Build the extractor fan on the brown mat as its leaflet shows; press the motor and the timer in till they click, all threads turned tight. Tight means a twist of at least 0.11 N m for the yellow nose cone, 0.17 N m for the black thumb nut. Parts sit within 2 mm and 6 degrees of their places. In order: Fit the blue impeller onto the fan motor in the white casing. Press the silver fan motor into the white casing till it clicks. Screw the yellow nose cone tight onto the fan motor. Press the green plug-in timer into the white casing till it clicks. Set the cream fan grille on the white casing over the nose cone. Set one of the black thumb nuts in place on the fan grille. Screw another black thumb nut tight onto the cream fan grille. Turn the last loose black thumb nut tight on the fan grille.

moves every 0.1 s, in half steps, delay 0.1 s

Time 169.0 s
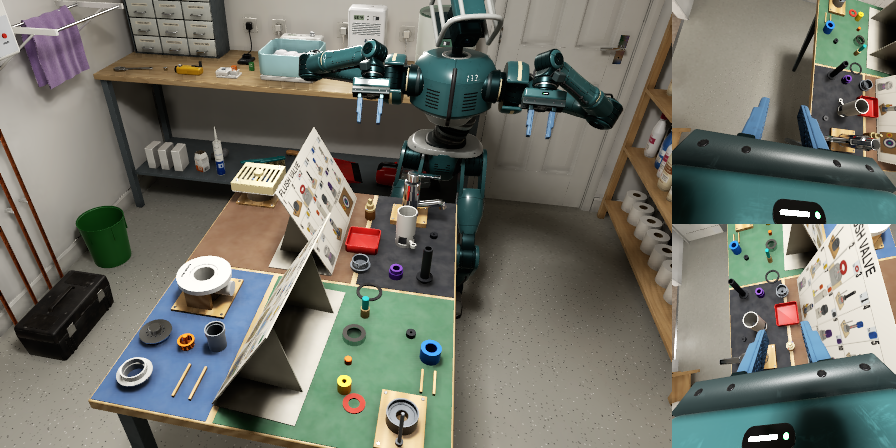C535 R529653591490576435401500515046e485638675 L646652564482576437404500528040e716655613

B500522499
B500521499
B500520500
B500518501
B500516500
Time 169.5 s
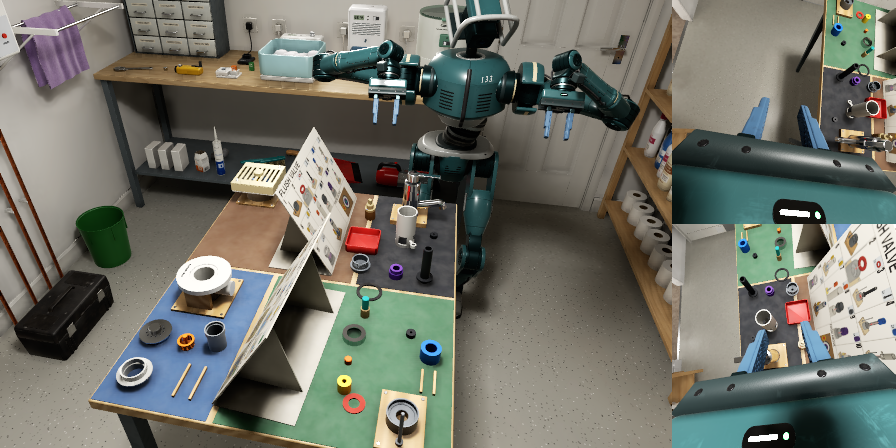C535 R540653588490576435401500515046e496638673 L657652562482575437404500528040e727655610

B500514500
B500513500
B500512500
B500510500
B500508500
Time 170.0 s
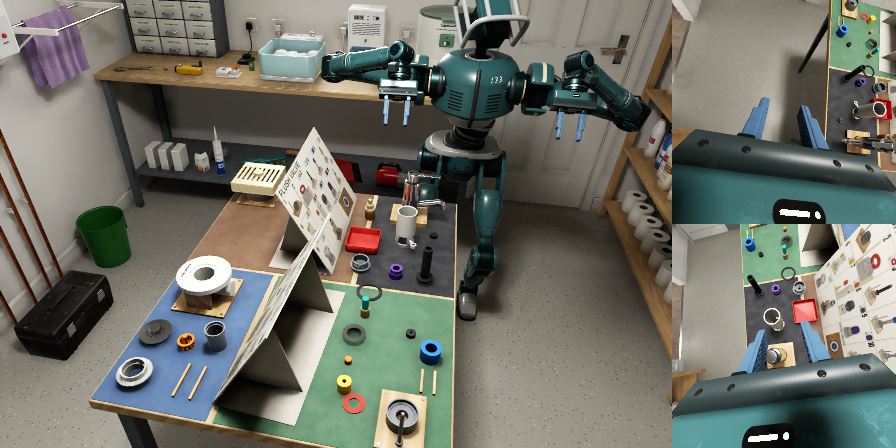C535 R547653587490576435401500515046e503638671 L664652560481576437404500528040e733655609

B500506500
B500504500
B500502500
hold
B500502497
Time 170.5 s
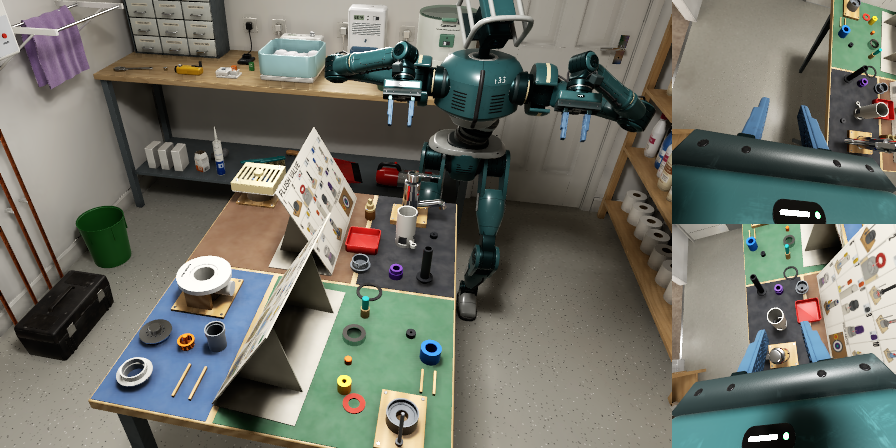C535 R549653586490576435401500515046e505638671 L665652560482576437404500528040e735655608

B500504494
B500507490
B500509485
B500512481
B500514478
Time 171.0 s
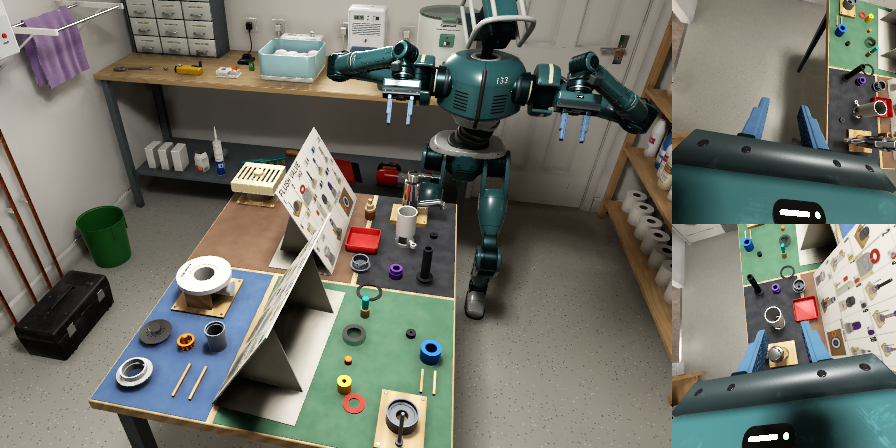C535 R548653589487576436402500520046e508638676 L663652558479576438406500533040e735655603

B501516474
B501518470
B501521466
B501523463
B501525460
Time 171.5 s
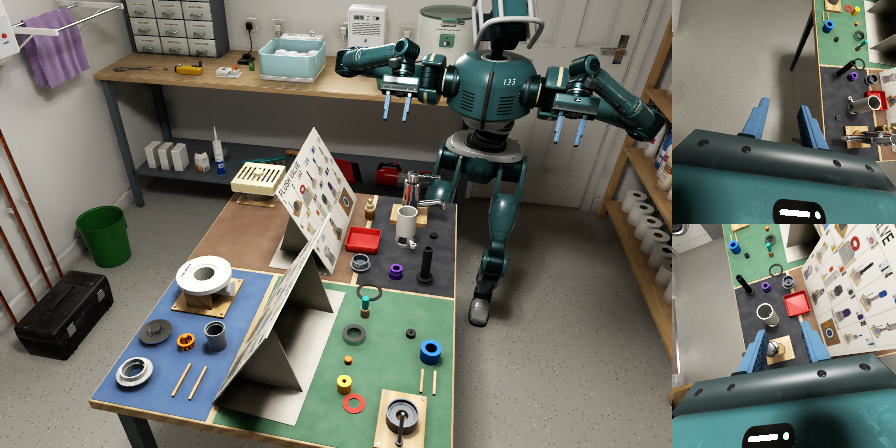C535 R546653598479575438405500531046e517638688 L656652552471576441410500544040e734655588

B501526456
B501528453
B501530451
B501532449
B502533446
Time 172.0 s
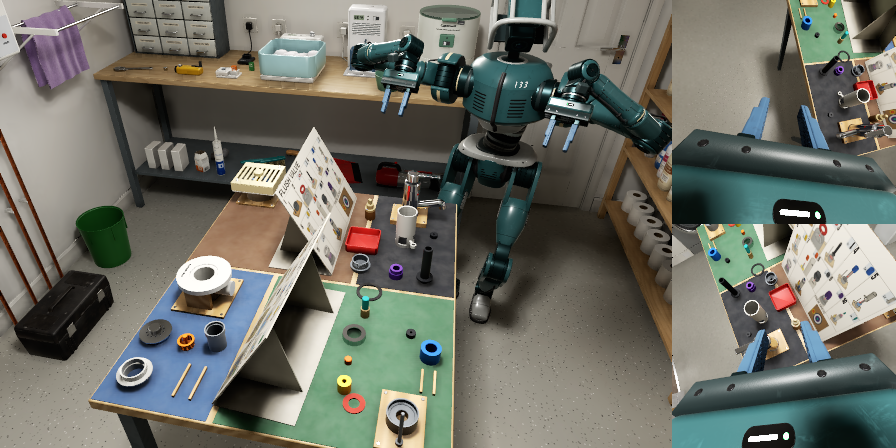C535 R545653610468575443412500548046e533638705 L646652546461576447420500560040e728655567

B502534443
B502535442
B502537441
B502538439
B502538438
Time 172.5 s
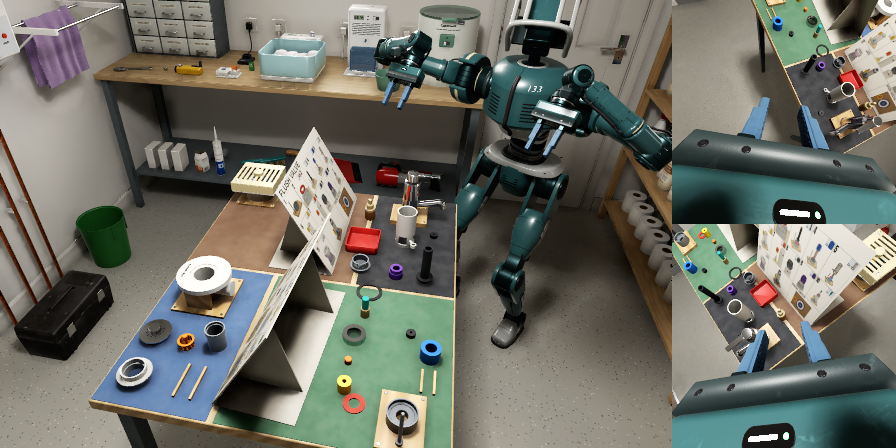C535 R548653626456575451426500567046e557638721 L631652540450576457435500576040e716655543

B502539436
B502539436
B502539436
B503539436
B503539437
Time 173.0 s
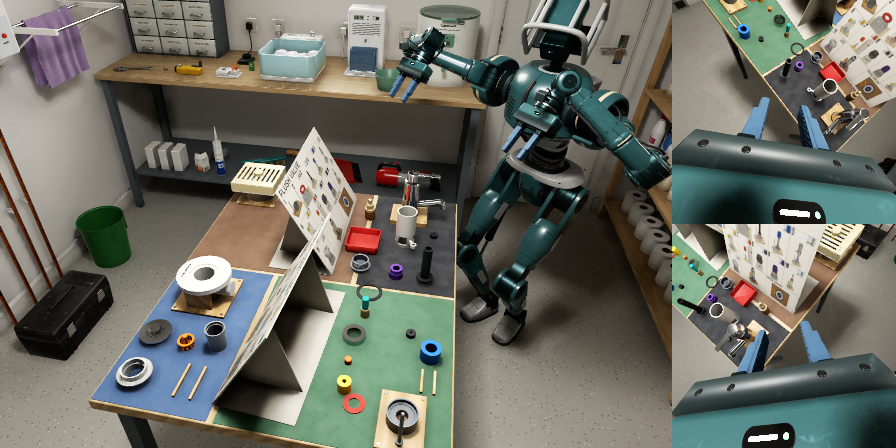C535 R554653642445575464444500583046e586638732 L613652539441576471456500590040e696655520

B502538437
B502538438
B502538438
B502537440
B502535442
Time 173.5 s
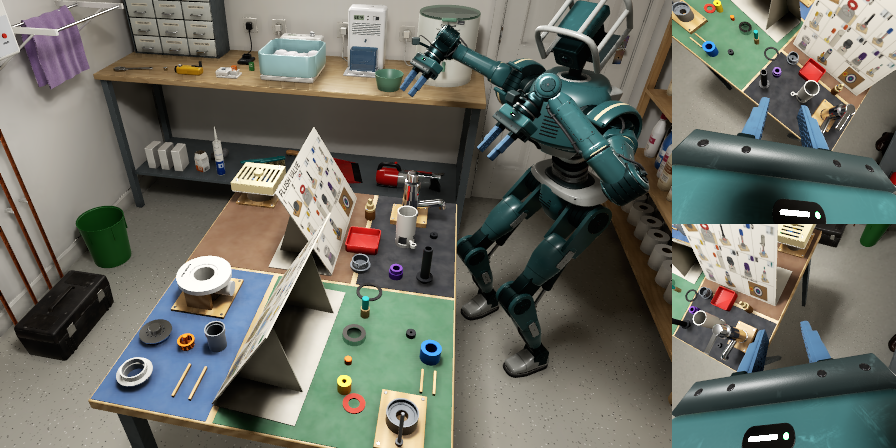C535 R564653656438575478466500594046e617638736 L596652541436576486479500598040e673655503

B502535443
B502534445
B501532447
B501530450
B501529452
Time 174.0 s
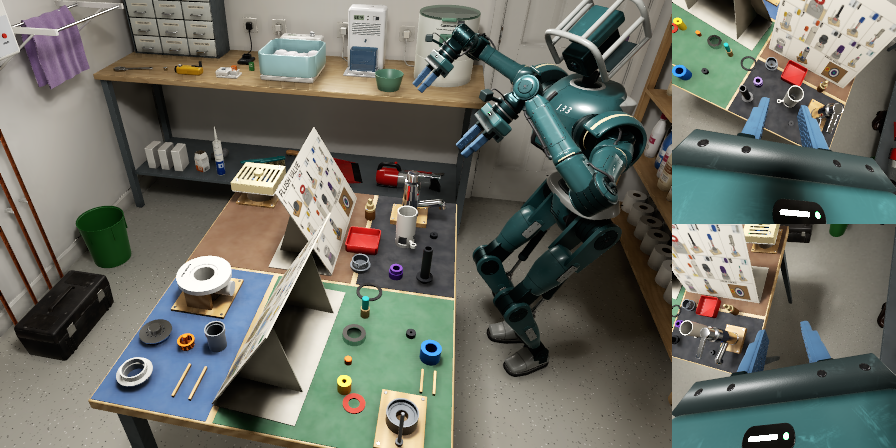C535 R575653666435575491486500599046e643638733 L583652547434576500500500600040e649655493

B501528455
B501526459
B501523462
B501521465
B501519469
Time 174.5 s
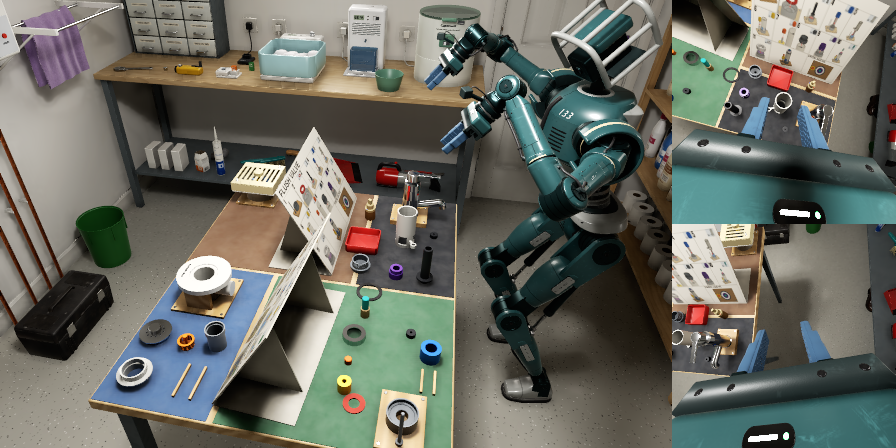C535 R584653671434575501502500600046e662638727 L573652553435576510515500599040e631655490

B500517473
B500515476
B500512480
B500509484
B500507488
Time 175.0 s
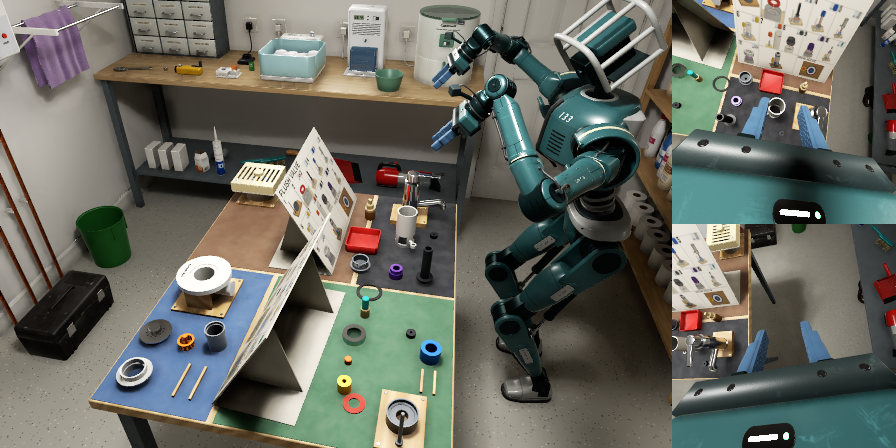C535 R590653674435576507511500599046e672638722 L569652556436576516524500597040e620655489

B500505492
hold
B500501499
B500503500
B500506500
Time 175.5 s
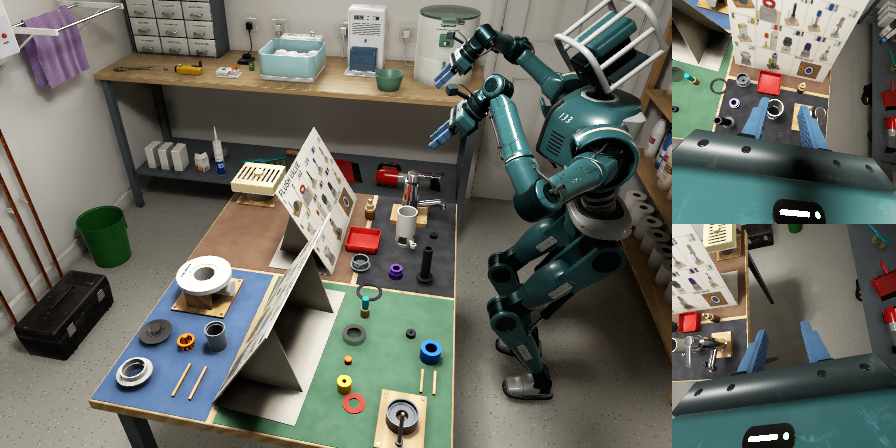C535 R591653674435576508512500599046e674638721 L568652557437576516525500597040e619655488

B500508500
B500510500
B500513500
B500515500
B500517500
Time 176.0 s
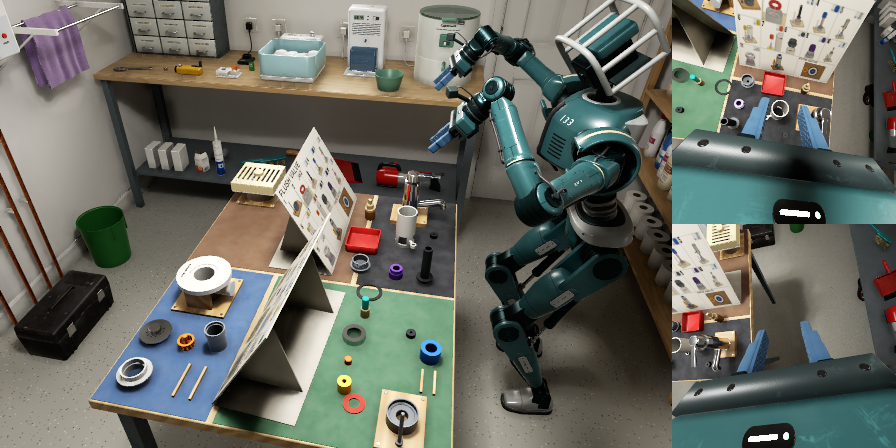C535 R589653668435576508512500599046e673638715 L567652551437576516525500597040e617655482

B500519500
B500522500
B500524500
B500526500
B500527500
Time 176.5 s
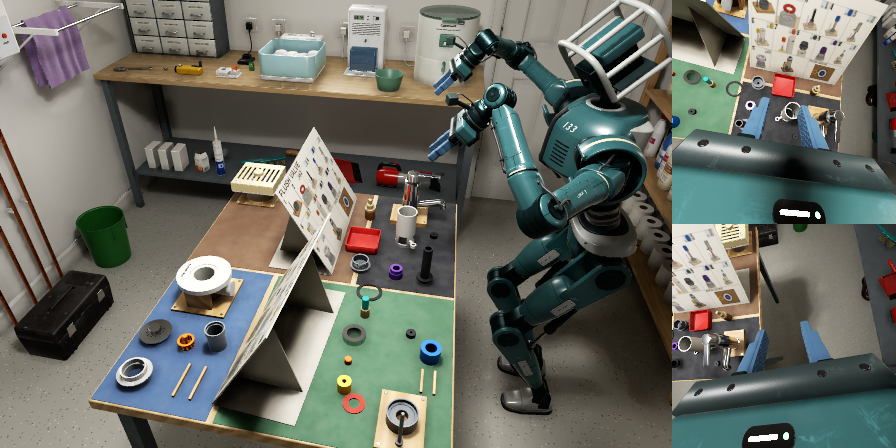C535 R587653655435576508512500599046e670638702 L564652538437576516525500597040e615655470

B500529500
B500531500
B500532500
B500534500
B500535500
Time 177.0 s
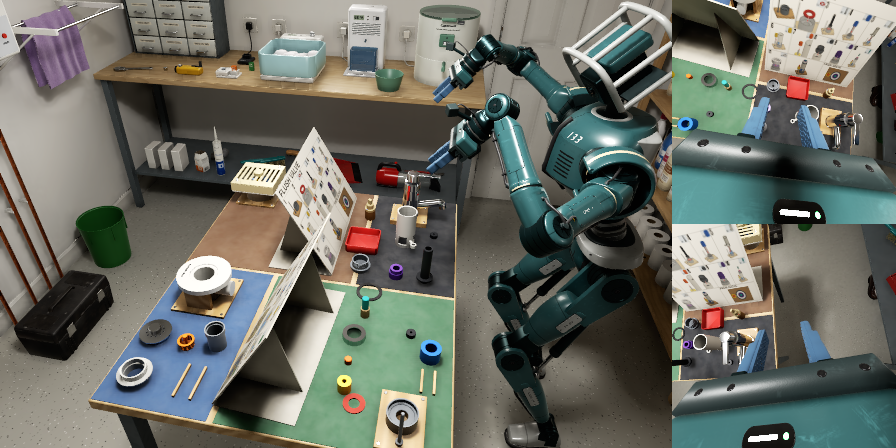C535 R584653638435576508512500599046e667638685 L561652521437576516525500597040e612655453

B500536500
B500537500
B500538500
B500538500
B500538500
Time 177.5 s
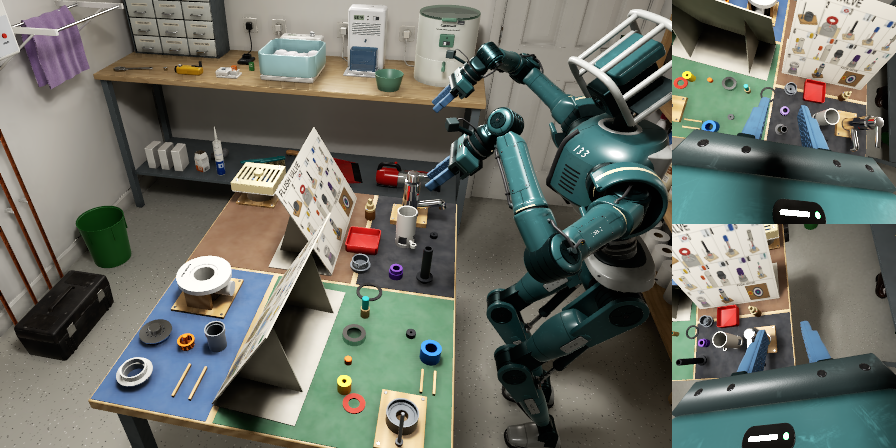C535 R580653618435576508512500599046e663638665 L557652501437576516525500597040e608655432

B500539500
B500539500
B500539500
B500539500
B500539500
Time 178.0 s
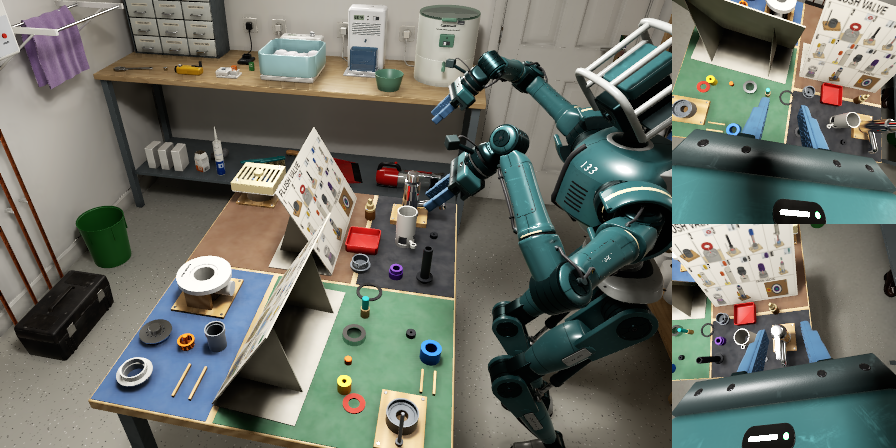C535 R576653597435576508512500599046e659638644 L553652480437576516525500597040e604655411

B500539500
B500538500
B500537500
B500536500
B500535500
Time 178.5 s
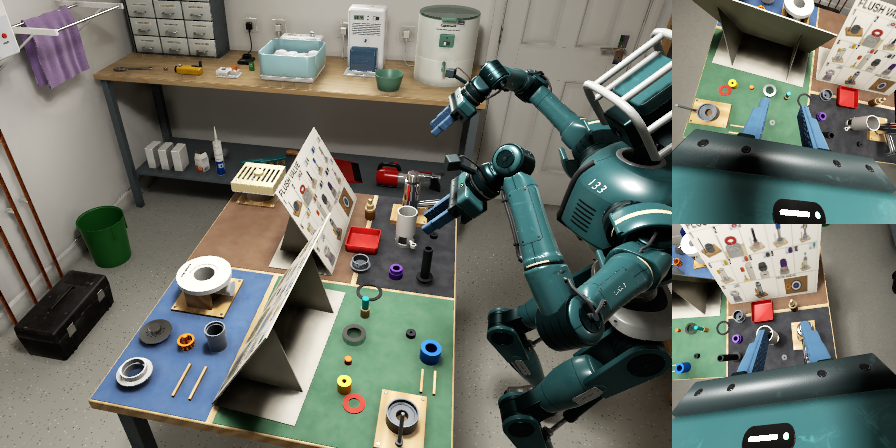C535 R572653576435576508512500599046e655638623 L549652459437576516525500597040e600655390

B500534500
B500532500
B500530500
B500529500
B500528500
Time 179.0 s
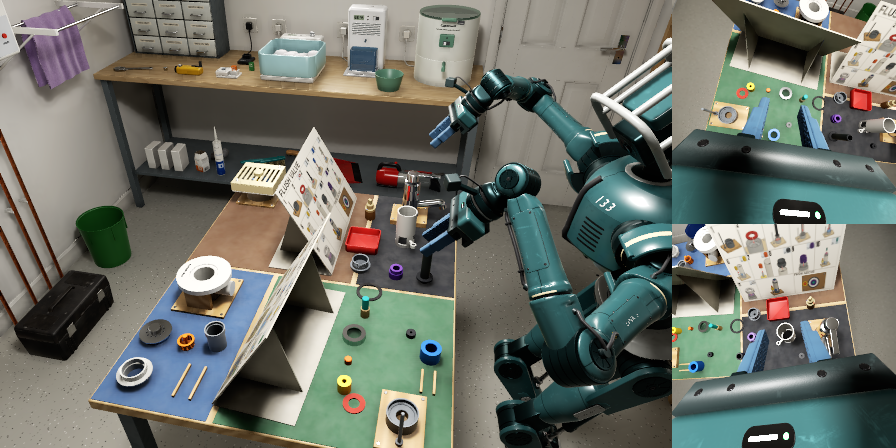C535 R568653559435576508512500599046e652638606 L546652442437576516525500597040e596655373

B500526500
B500524500
B500522500
B500520500
B500518500
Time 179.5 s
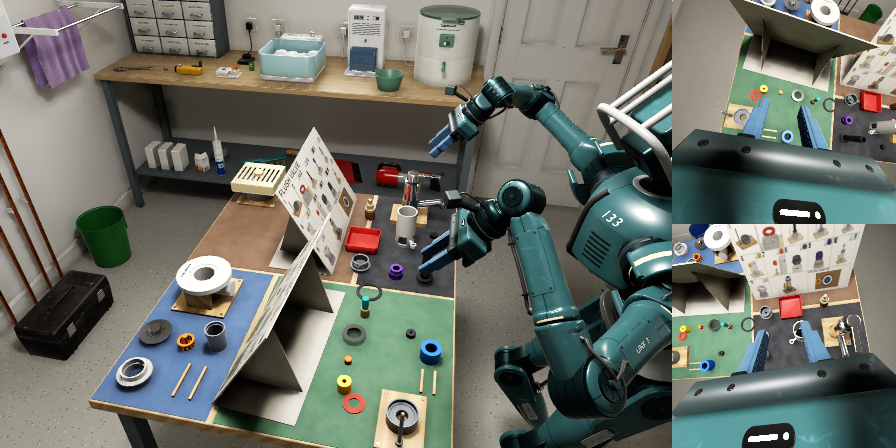C535 R566653546435576508512500599046e649638593 L543652429437576516525500597040e594655360

B500515500
B500512500
B500510500
B500508500
B500506500
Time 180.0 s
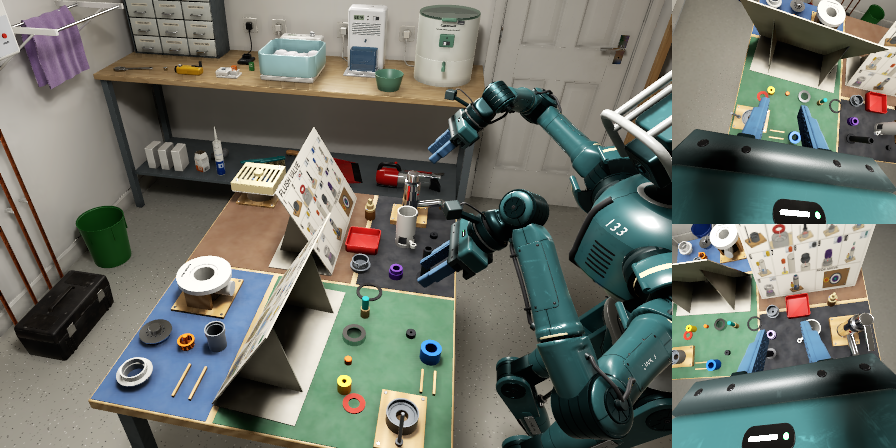C535 R565653539435576508512500599046e648638586 L542652422437576517525500597040e593655354

B500504500
hold
hold
hold
hold
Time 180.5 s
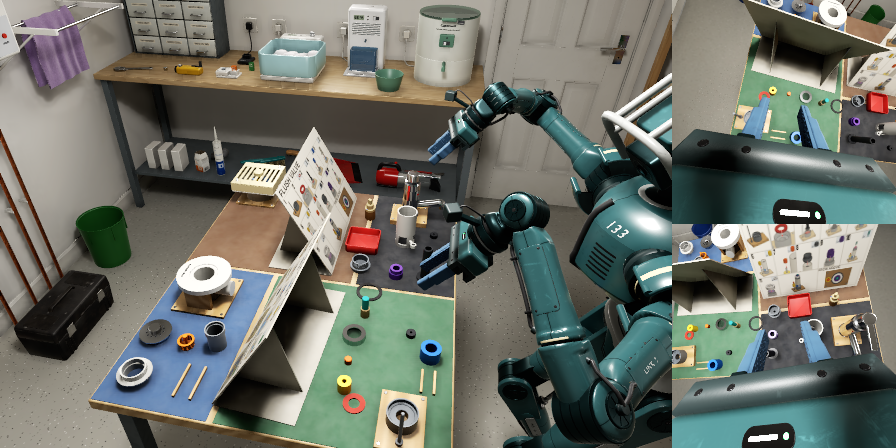C535 R564653538435576508512500599046e648638585 L542652421437576516525500597040e592655353

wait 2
L500512506
L501526515501500498500
L503548530501500496500
L504570541502500494500
L504590552502500494500
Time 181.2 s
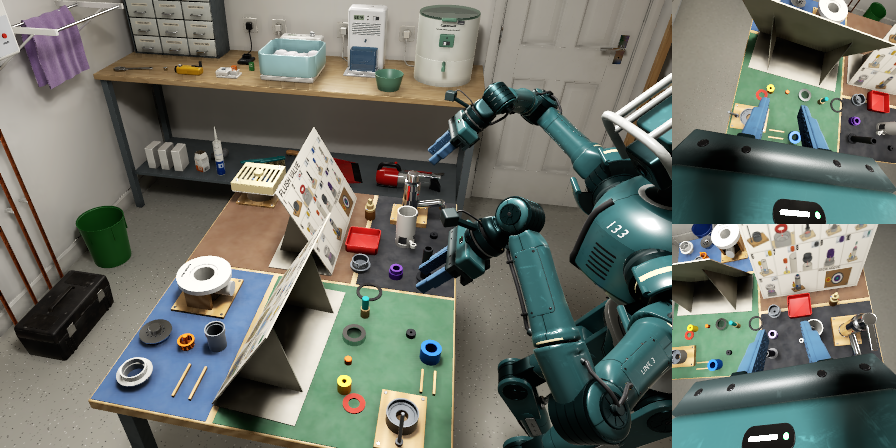C535 R564653538435576508512500599046e648638585 L542660426438577517525499597040e591659354

L506600561504502495500
L505606563508502496500
L505604563508502494500
L506602561505502491500
L507598557502500486500
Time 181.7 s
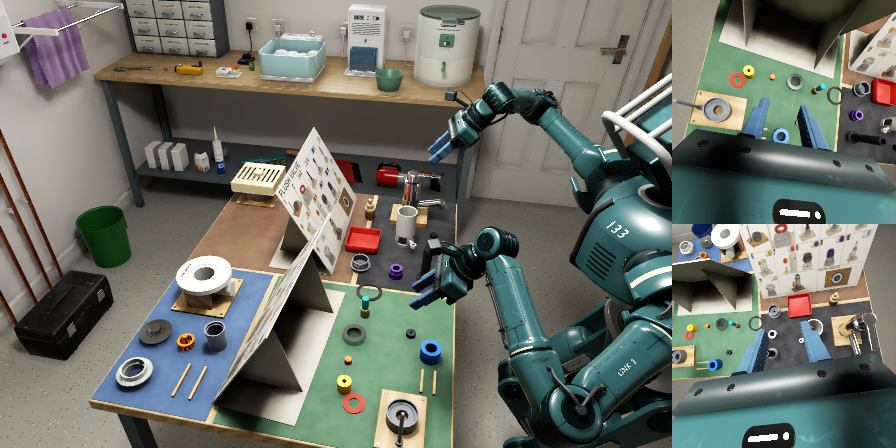C535 R564653538435576508512500599046e648638585 L543689443443579521526493596040e587673362

L509592551497500476500
L510588547490500465500
L512582542482500457500
L516578536480500452500
L515572532479498453500
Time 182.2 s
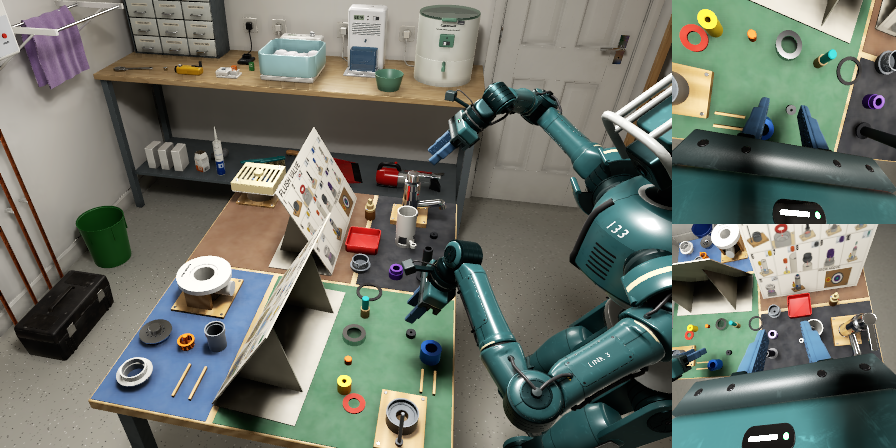C535 R564653538435576508512500599046e648638585 L546714456470594513524494597040e581681380

L512568527482498458500
L508558519487500469500
L507548511492500481500
L505534506497500491500
L499520502
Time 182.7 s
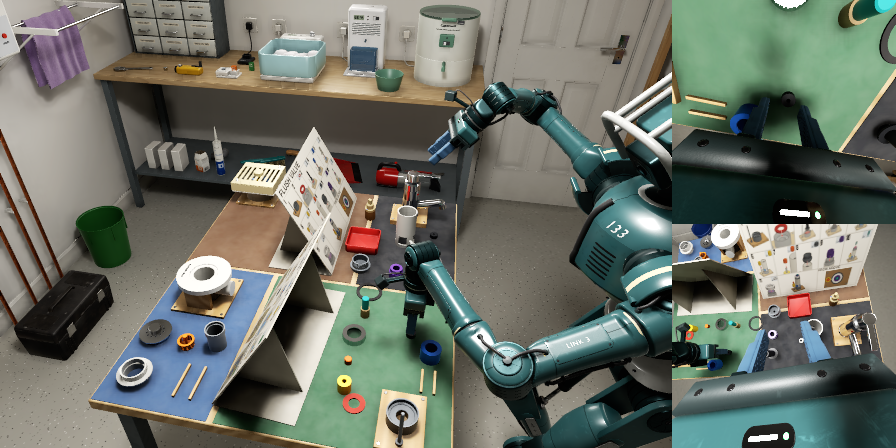C535 R564653538435576508512500599046e648638585 L549730462500600500522500598040e580684393

L498510499
hold
hold
hold
L501506503
L505514506
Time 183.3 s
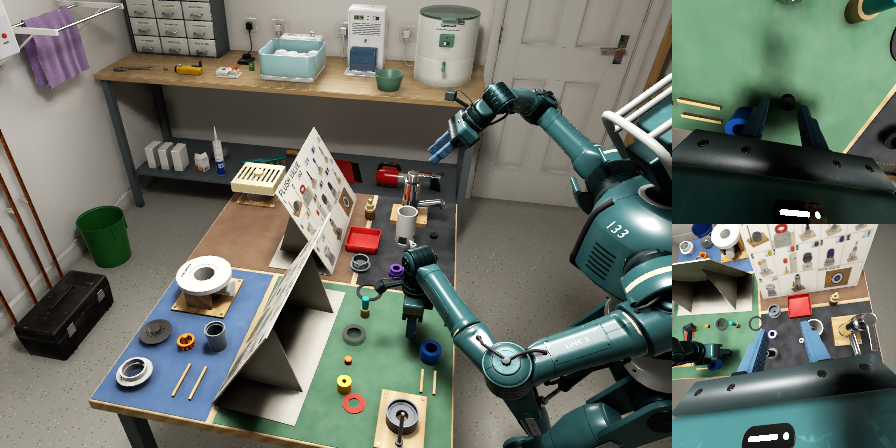C535 R564653538435576508512500599046e648638585 L549732462500600500522500598040e580685393

L506524506
L505530506
L503528505499500502500
L501520503
hold
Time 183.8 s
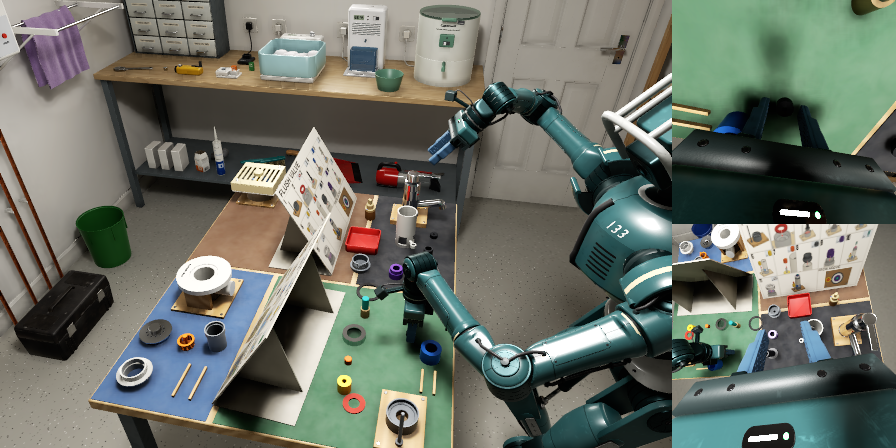C535 R564653538435576508512500599046e648638585 L550739463500600500522500598040e581688394

hold
L500500500500500500460
hold
hold
hold
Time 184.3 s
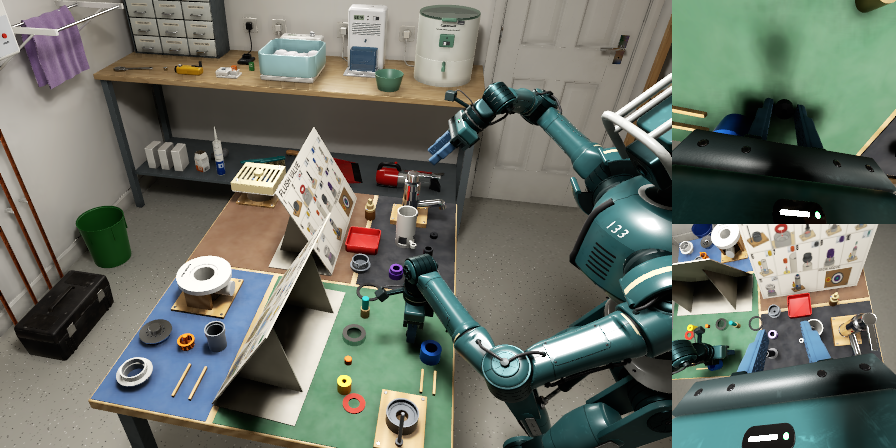C535 R564653538435576508512500599046e648638585 L550739463499600500522500598022e581688394

hold
hold
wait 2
R503512505505496497500 L500492500
R505526512512492495500 L498484499
R510548522521484492500 L497472497501500503500
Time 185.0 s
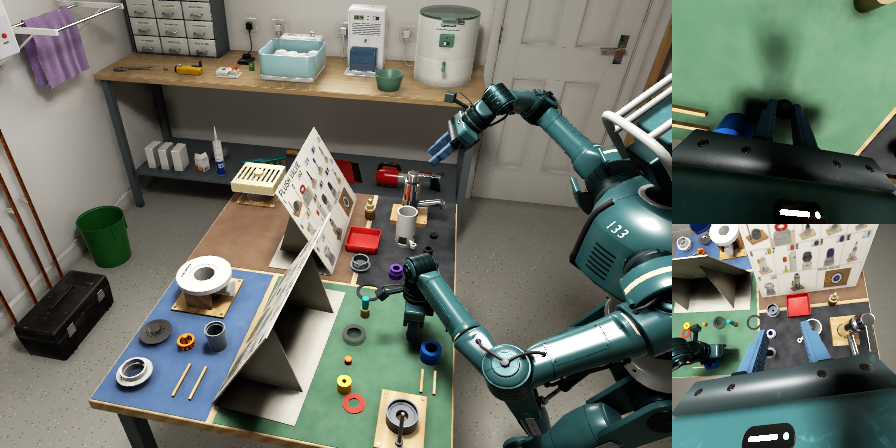C535 R565655540436576509509495599046e648639586 L550738463499600500522500598021e581687394

R516570530531476489500 L499462491504500508500
R519590538538470487500 L495454484509500518500
R522602543541466484497 L491450476512500527500
R523608547541462484500 L488448467516502536500
R523608547539460483500 L486448458518502543500
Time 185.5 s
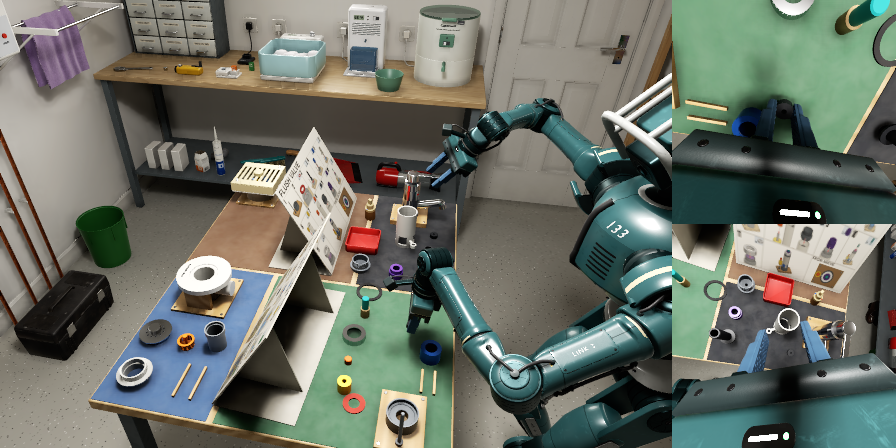C535 R570681550442579519477461589043e657649590 L548725458478597509523496597021e582684381

R523602541532462479500e535520509 L487446450516500543500
R522598536526462472500e523516505 L487440441511500537500
R521590534513464464500e511516504 L488436433505502529500
R524586529504466455500e499512502 L488432427503502524500
R524576524495466450500e480502496 L489428421500500521500
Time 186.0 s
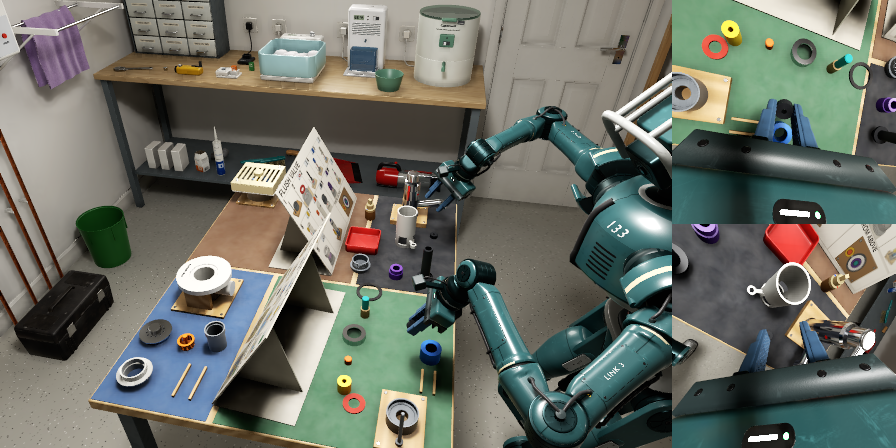C535 R576707561460590517437459566043e661654591 L545708441448584518526495596021e591677358

R523570520489468448500 L489426417496500518500
R522564517487472456500 L490434427498500514500
R520564515487474462500 L494446441499500510500
R513554511490482472500 L496462461499500508500
R508546507493488481500 L495476475500500506500
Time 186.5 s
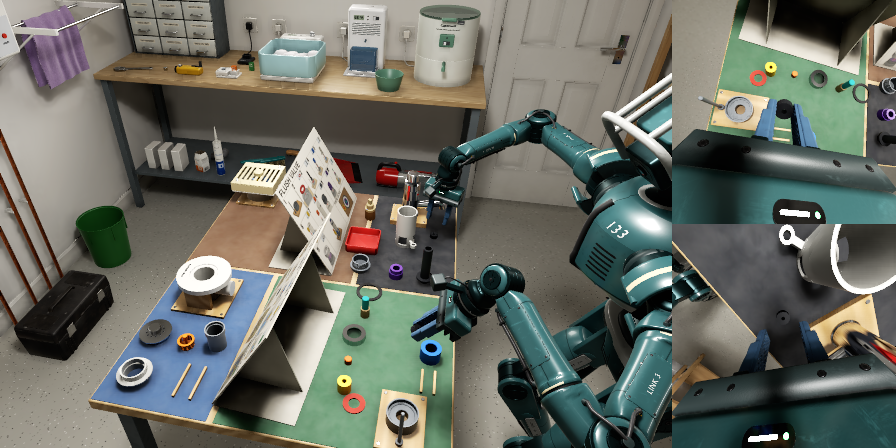C535 R582726565496600502413496549043e653656589 L542691422438576517526499597021e602669344

R505532504 L498490487
R502518501
R500508500500500500500 L500500500
hold
hold
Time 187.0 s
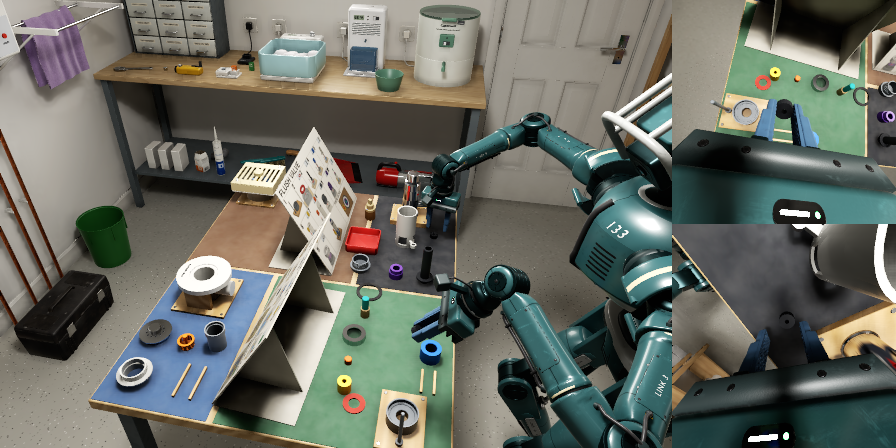C535 R582731566500600500411500546043e651657589 L542690421437576517526500597021e603669343

hold
R497506501
R494514500
R492524498
R492530499
R496526501
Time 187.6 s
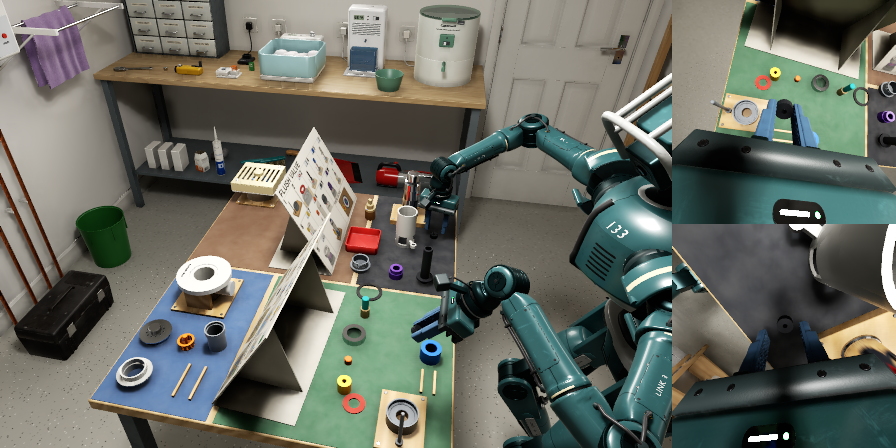C535 R581735566500600500411500546043e649659588 L542690421437576517526500597021e603669343

R500520500
hold
hold
R498500499500500500460
R498500499500500500460
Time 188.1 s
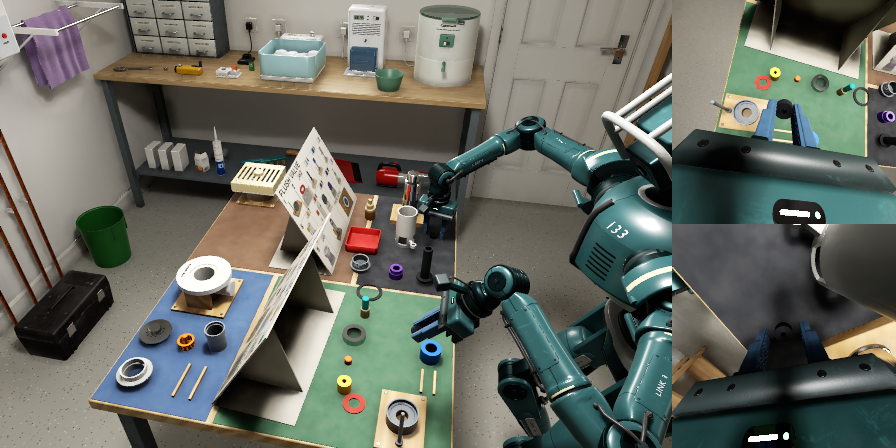C535 R581738566500600500411500546043e648660588 L542690421437576517526500597021e603669343

R500500500500500500460
R500500500500500500467
hold
hold
hold
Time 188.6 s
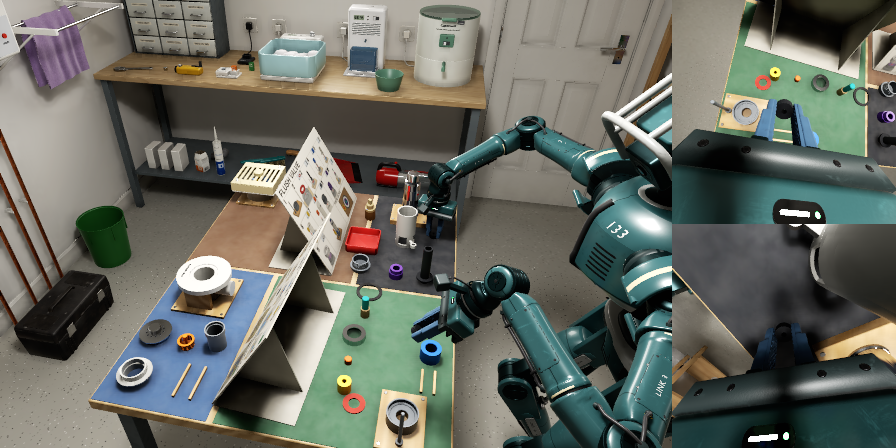C535 R580738566500600500411500546022e648660588 L542690421437576517526500597021e603669343

hold
R500494500 L500488500
R501484498499500502500 L500472500498500499500
R501470496501504504500 L500448500e487476508
R502458492504508508500 L500426500498498499500
R506444481505512516500 L501406498498498499500
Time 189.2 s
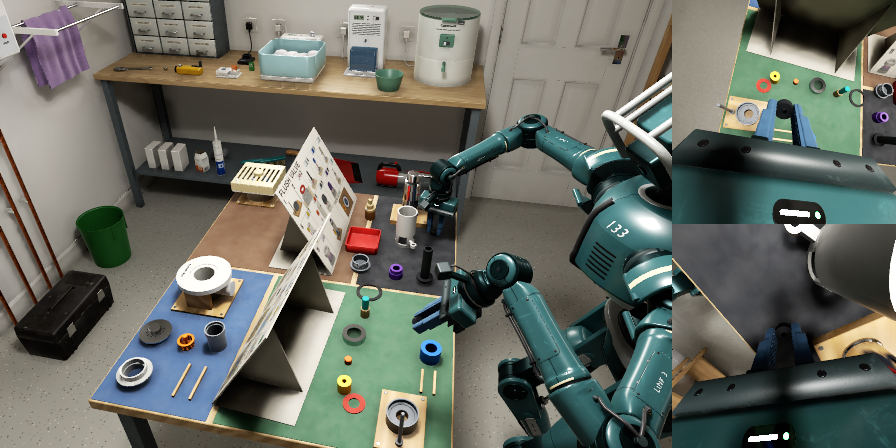C535 R581732565497600501413496549022e651657589 L542679421437576516526501597021e600664345

R508436469507520525500 L500394500
R509432459509528537500 L500398500
R509430451509532545500 L502416501502500501500
R511428445504532547500 L500442500
R511424445500534546500 L500464500501500503500
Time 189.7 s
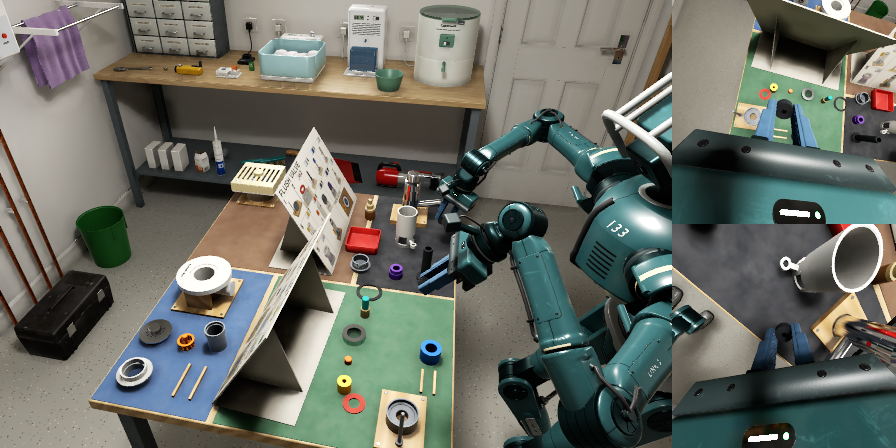C535 R583712553463592512435465567022e663655592 L542654421437576517526500597021e594655351

R506418449494534540500 L498484499
R500412454488534532500
R493406456480534523500e473470493 L500500500
R487400462474534517500 Le503496499
R476396471469534513500
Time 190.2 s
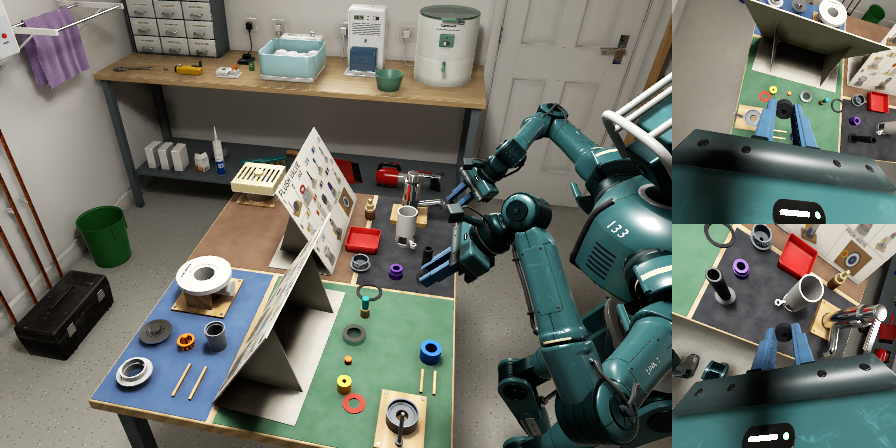C535 R583687540443581516473463589022e660649591 L542652421436575516526500597021e593654352

R464398480467534511500
R452400491469532513500
R446404498470530516500
R447416502472528514500e475470488
R455432504477522512500
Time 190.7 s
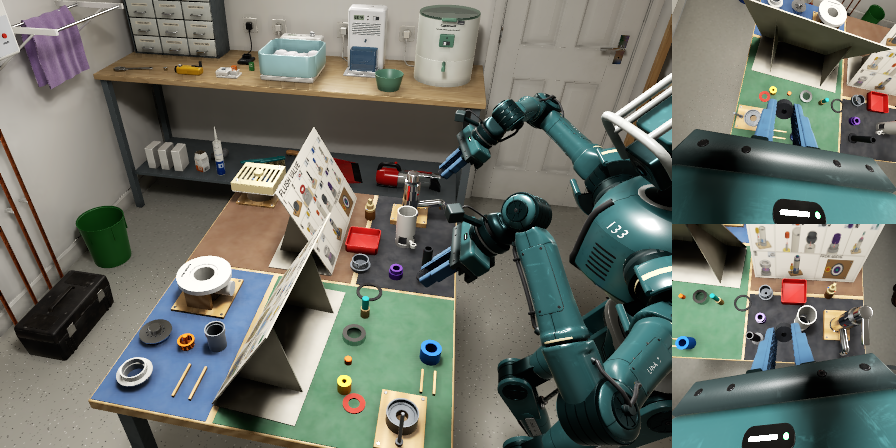C535 R570660537437577510504491599022e650640587 L542652421436575517526500597021e594654351

R467454504485516508500
R480472504490510505500
R491486501
hold
R500500500499500502500
